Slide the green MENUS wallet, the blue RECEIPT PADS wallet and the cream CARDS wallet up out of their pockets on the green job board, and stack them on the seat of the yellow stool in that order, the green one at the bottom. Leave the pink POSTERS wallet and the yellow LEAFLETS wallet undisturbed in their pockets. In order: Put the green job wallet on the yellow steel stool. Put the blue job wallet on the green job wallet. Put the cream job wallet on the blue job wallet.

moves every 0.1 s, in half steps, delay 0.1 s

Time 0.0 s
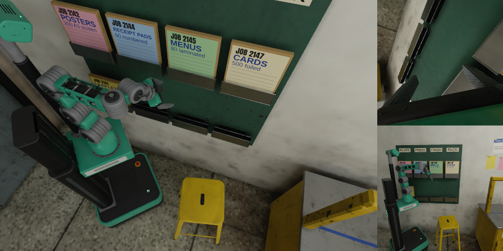C558 R477702420538573556457460581110e375660399

hold
R500494500
R500482500e500482500
R500464500e500464500
R500450500e502452500
R500446500e504454499
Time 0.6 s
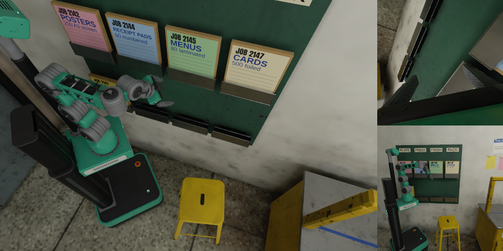C558 R477696420538573556457460581110e375657399

R500450500e502456498
R500456500e500456500
R500466500e498456502
R500478500e496466501
R500494500
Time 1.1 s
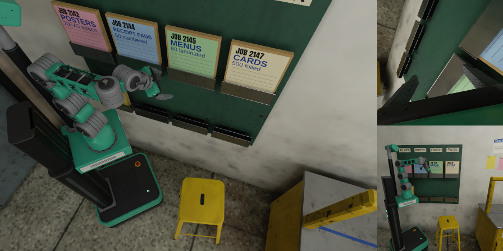C558 R477685420538573556457460581110e375645399

R500500500
hold
hold
hold
R508490503505510505460
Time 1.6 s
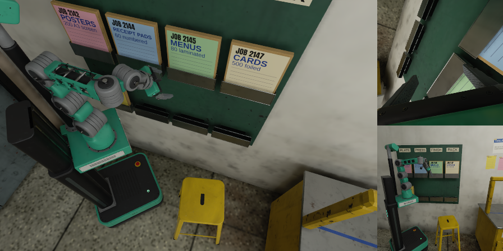C558 R477685420538573556457460581110e374643399

R515478508511524510460
R520466513516536514460
R524458515520544519500
R526454514522548519500
R526452514524548519500
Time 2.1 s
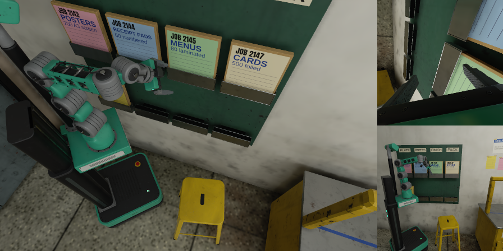C558 R482678423545571554485447583109e373643399

R522452513526548520460
R521452511526548520460
R519452509528548520467
R517450508528548520500
R515450508528546520500
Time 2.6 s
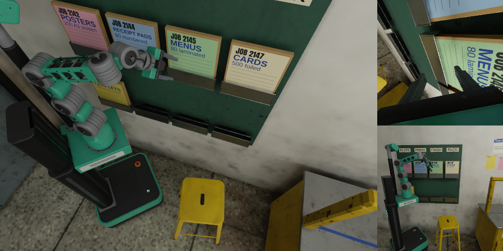C558 R487665426554568549529430566065e372643397

R513450506528546518500
R510450503530546518500
R506452503532546518500
R508454501532546518500
R506454501530544518500
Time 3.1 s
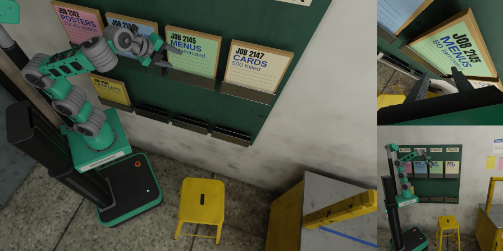C558 R490653427562566542561426527055e372643396

R504454501530544518500
R504454501532546518500
R504458499532546518500
R502458498532544516500
R500458498532544516500
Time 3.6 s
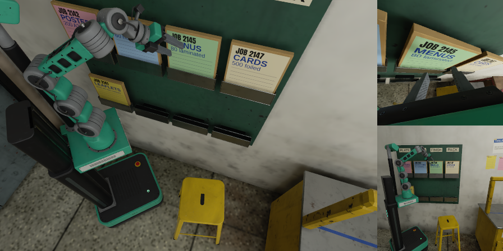C558 R491642427567566535574436480055e374643394

R500460500532544516500
R502464500532546516500
R502466500532546516500
R498466500532546514500
R500468498531544512500
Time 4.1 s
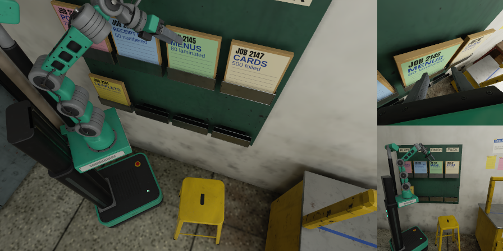C558 R491632427569567526564459436055e379642393

R500474500527536512500
R500476502523530509500e538500503
R500484500519526507500e552500507
R502486498521530507500e546500506
R500486502525536509500e532498504
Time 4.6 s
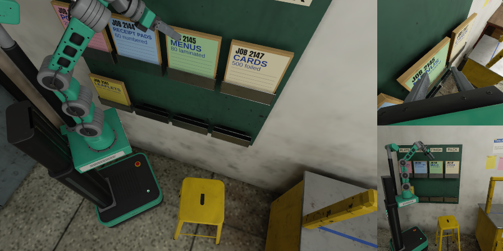C558 R491626427571568520544481412055e385642393

R497484508531540512500e529498506
R501486510533544512500
R503490510535544513500
R504498515534544515500
R504506519532544514500
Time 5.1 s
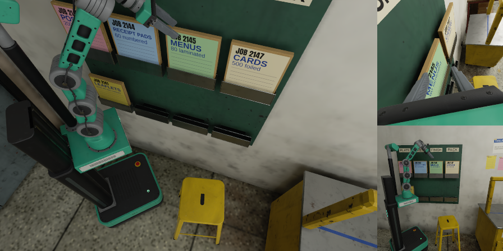C558 R491623429570570513508511401055e394642394

R507518525532546516500
R508524529528542516500
R506526527522534513500
R503520521515522508500
R503512510507510505500
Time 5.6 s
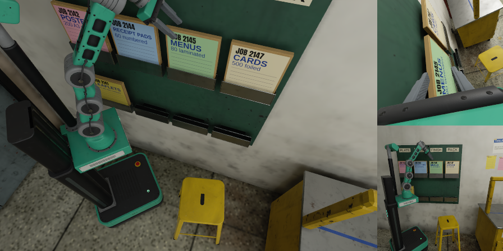C558 R493628435564576507472533410055e404644399

hold
hold
R500500500500500500500
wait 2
R515510508
R532520518
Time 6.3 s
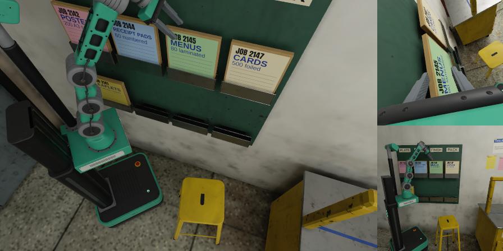C558 R493628436563577507469534411055e405644399

R537526523
R532524520
R529528512
R531536506
R534540504
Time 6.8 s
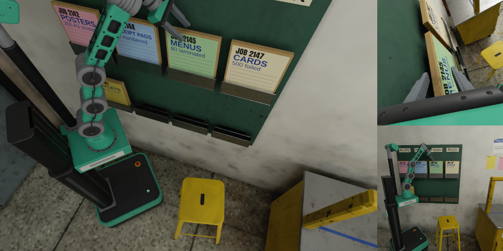C558 R500634440564577507469534411055e413647402

R530536504
R522526503
R514518502
R508510501
R502502500
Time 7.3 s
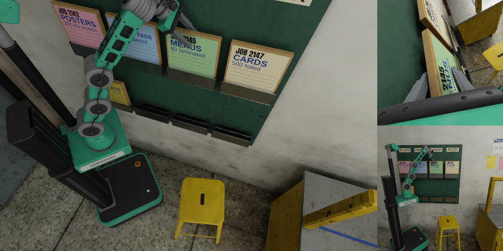C558 R507642441563577507469534411055e419649403

hold
R498500500500500500460
R500500500500500500460
R500500500500500500460
hold
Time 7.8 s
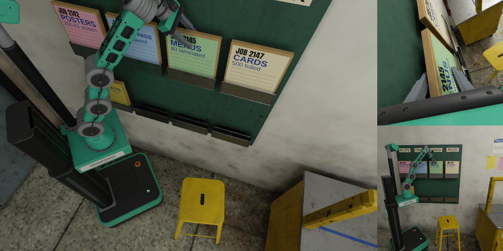C558 R507643441563577507469534411055e419649403

R500500500500500500460
R500500500500500500460
hold
hold
R503498504
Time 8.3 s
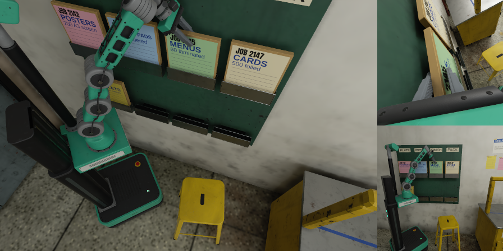C558 R507642440563577506468533411031e419649403

R503488506
R503474504
R496458485
R486450466
R487448462
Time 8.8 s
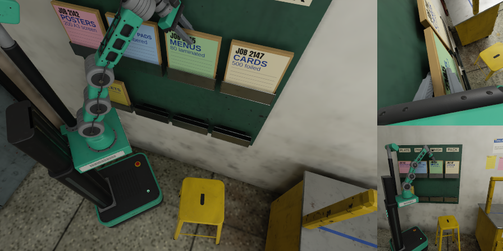C558 R507640440562579505468530410030e418649403

R490452470
R493460477
R490462468
R482466441
R476472424
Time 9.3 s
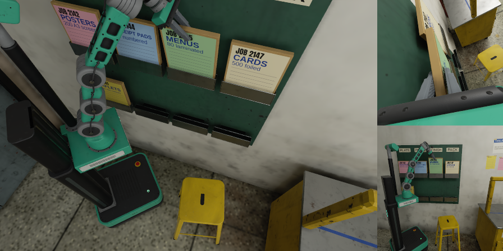C558 R504630431562578506468532411023e412646400

R481472443
R491470477
R499468496
R501468494
R487472460
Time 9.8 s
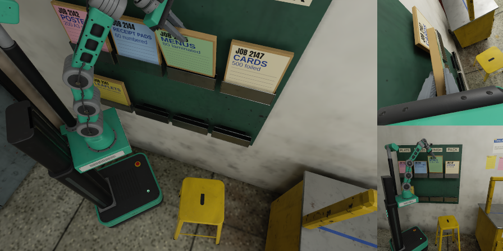C558 R500623420563577508469534411019e405644397

R477478430
R478486441
hold
hold
hold
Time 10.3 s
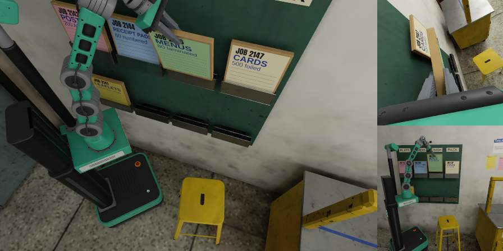C558 R496618410563577507469534411019e403643395

R496498497
hold
hold
R512516485496498501500
R523536467489494505500
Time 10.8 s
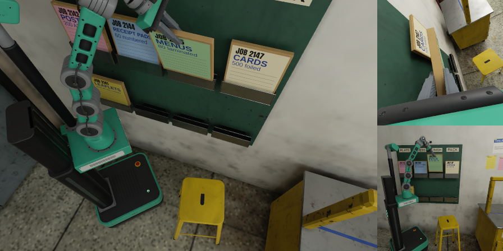C558 R497619410563577507469534411019e403643395

R537560448483490506500
R546574442481488506500
R550586440481486506500
R552588446481486504500
R553592451482484502500
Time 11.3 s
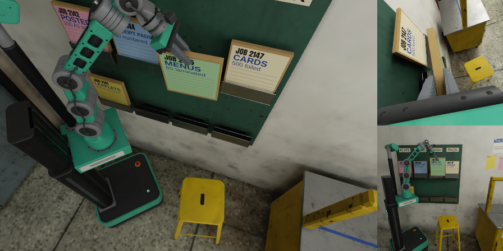C558 R506634398560580502476520405019e397642393

R552594455484484500500
R552596458486484498500
R550596460486484496500
R548598460485484494500
R545600462485484494500
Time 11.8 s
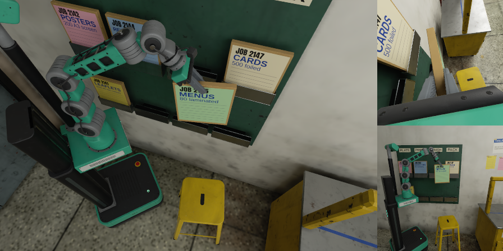C558 R520658387560580499490507401019e394642392

R541600465483484494500
R539604465483486494500
R535604464483486494500
R533604466480486495500
R531606468481484493500
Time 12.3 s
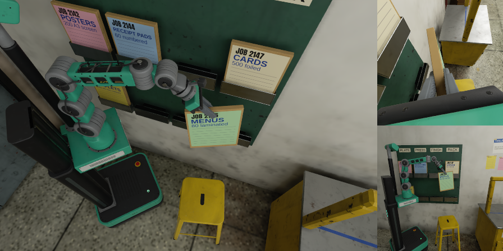C558 R530684377566575496503492400019e394642392

R528606469481484493500
R524610469481484493500
R522608471479486493500
R520610472479486493500
R516610474479486491500
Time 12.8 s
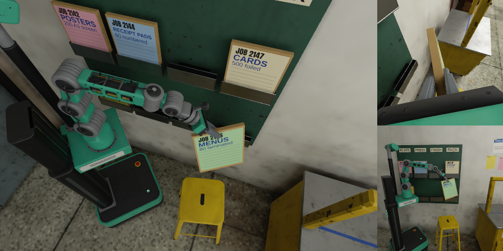C558 R537712369571570492516474405019e400644390

R512612473477486491500
R510612473477486491500
R505612474477486491500
R501614476477486491500
R495612477477486491500
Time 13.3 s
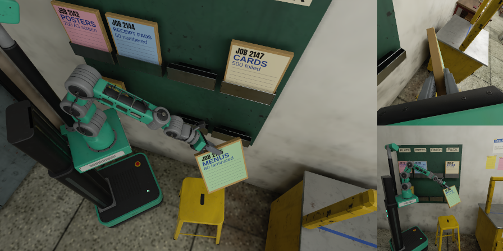C558 R541740362578562489524454415019e411648387

R493610479475488491500
R488612480473488488500
R484612484473488488500
R478610487473490488500
R473608488471492488500
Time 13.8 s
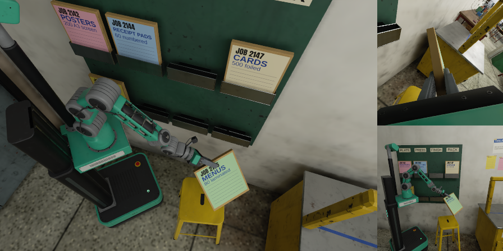C558 R539768357585551485528434431019e427659381

R467608492469492488500
R462606495469492488500
R454606498469494488500
R452602500469496488500
R445598501469498488500
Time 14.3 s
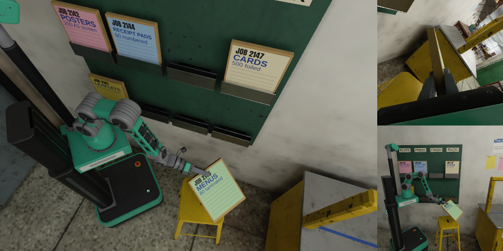C558 R530796355591537479524415453019e443681374

R441598502467498490500
R437596506469500492500
R436592508471500492500
R445576507476502495500
R457562504482502496500
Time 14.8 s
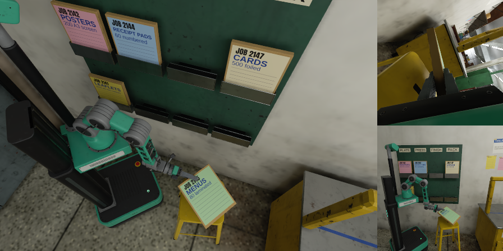C558 R516820356593522472516404479019e448713373

R476558499489502494500
R493560505495500493500
R500556500497502494500
R498546498499500494500e466564510
R500532502497498494500
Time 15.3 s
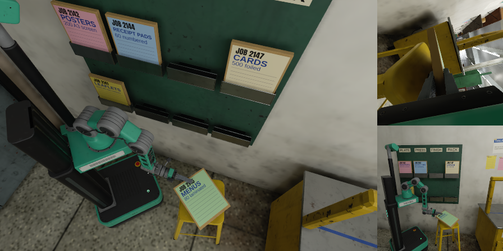C558 R510836356594515469511401487019e448734372

R498522502
hold
hold
hold
R500502500
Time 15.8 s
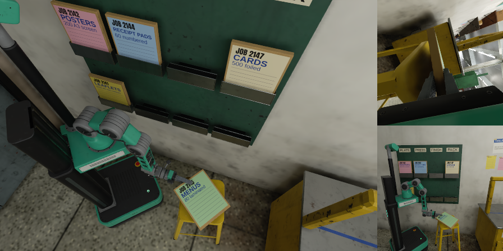C558 R510841356595511469508401489019e443741374

hold
hold
R500502498505500507536
R502504498506500513500
R504506497510500519500
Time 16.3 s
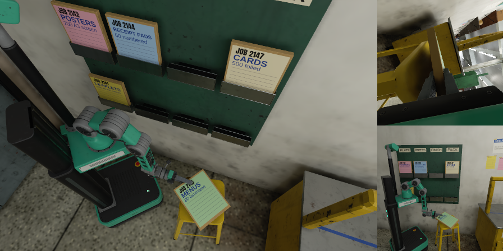C558 R510841356594512469508401489019e443740374

R507510495513500526500
R509502495515500526500e530442460
R506502497515498526500e550442454
R508502497513498524500e563444464
R508502499511498522500e565446482
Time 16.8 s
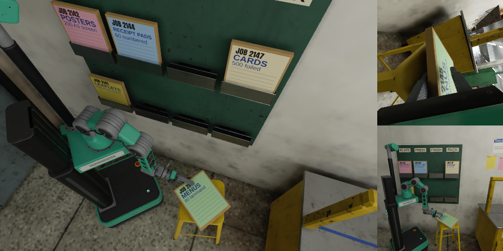C558 R511842355590532471527406479055e449729367

R504502501510498519500
R502502498510498519500
R501502496510500519500
R487498508506502515500
R467498524
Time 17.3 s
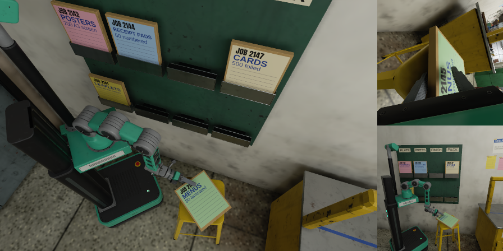C558 R512843355584550477543414471055e458716365

R451500534
R449500536
R455494532
R469480524498502502500
R482468512499504504500e497488598
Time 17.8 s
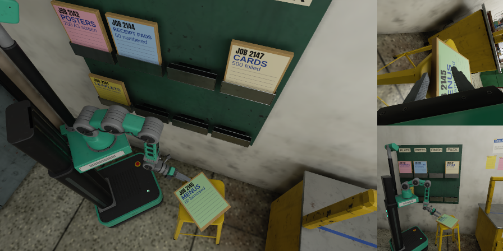C558 R502842363582553479546417470055e461714379

R496444501499504508500
R503432494501502510500
R503452490
R500476498
hold
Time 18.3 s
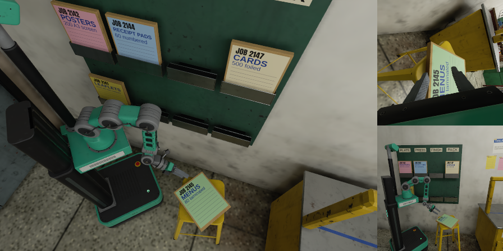C558 R500830364578558478551420468055e460700385

hold
hold
R509484511508506503500
R518464518516510504500
R528440530523516507500
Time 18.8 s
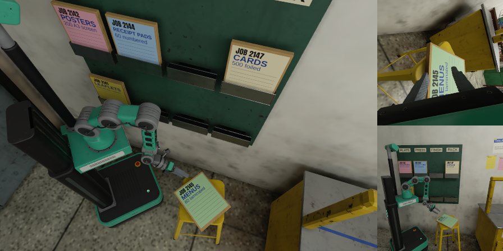C558 R500829365578559478551421467055e459697386

R531426538529520510500
R536416545531522510500
R532412547531522510500
R528408546533522510500
R524406548533522510500
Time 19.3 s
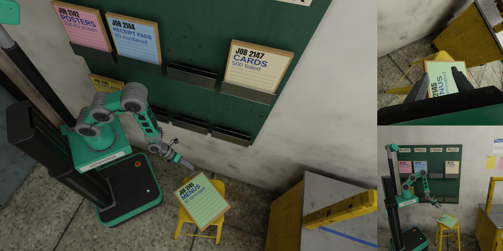C558 R508811375570569481548435441055e447672393

R520402549533522508500
R517398551531522508510
R512396550531520510500e411434502
R508394549531520510500
R502392547529520508500
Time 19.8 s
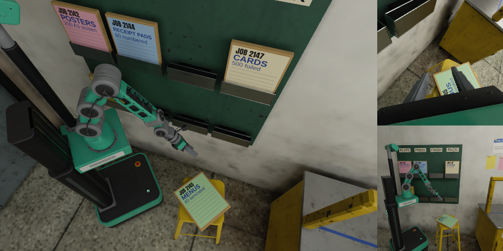C558 R513786387562578489538458417055e424652395

R496394546529518508500
R490392545527516508500
R488394543527516510500
R484392542525516509500
R481392540525514507500
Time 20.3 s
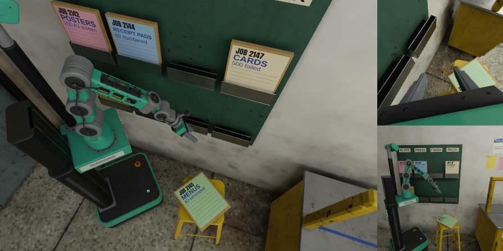C558 R511758398556583499525482405065e401643394

R477392539523514507500
R475392537523514507500
R473392537521514507500
R467394534521512507500
R465392534519512507500
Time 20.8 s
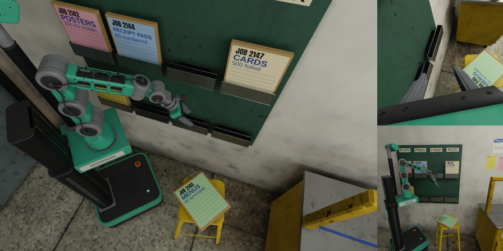C558 R505731408552585509513503401065e383642392

R462394529517512506500
R460394529517512506500
R456396528516512504500
R454398526516512504500
R450396526514512504500
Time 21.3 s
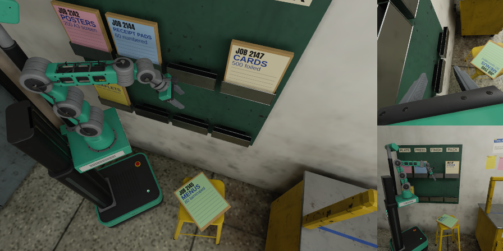C558 R495704416550585517501519402065e369643391

R448398523514512504500
R446400523512512504500
R445402523510512501500
R443402523510510501500
R441404522512510500500
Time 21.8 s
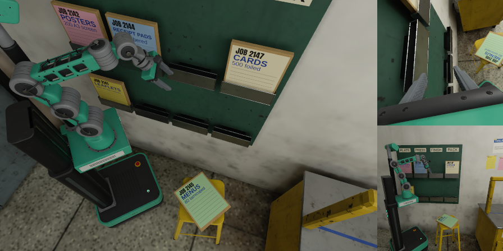C558 R482679422551584520490529405065e360646388

R438404524512512500500
R436406528512512498500
R436408530512512498500
R435410534515510496500
R434412540517510496500
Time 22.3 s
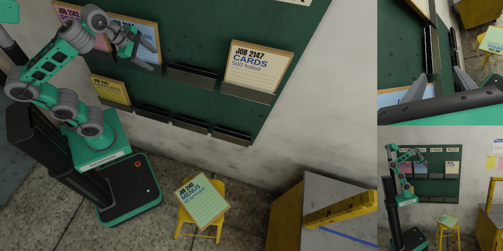C558 R465654427555580523481539410065e356649385

R433416552520508499500
R435426564522506503500
R442446585523500509500
R451468598520498513500
R463490596516494514500
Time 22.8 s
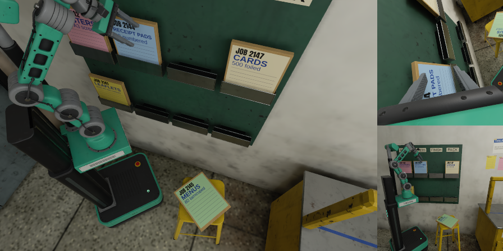C558 R449635440557576531475553419065e362647379

R478504578511494511500
R488508547
R495504522503496504500
hold
R498500502
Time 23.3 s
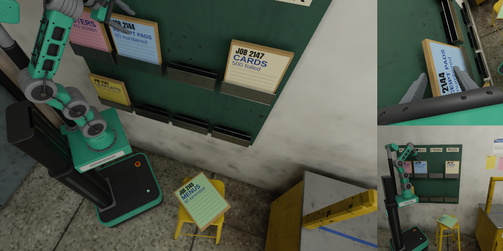C558 R444634456551577539473557423065e372644381

hold
R503504506498500500500
R508506513492500501500
R516516518490500503500
R523528521
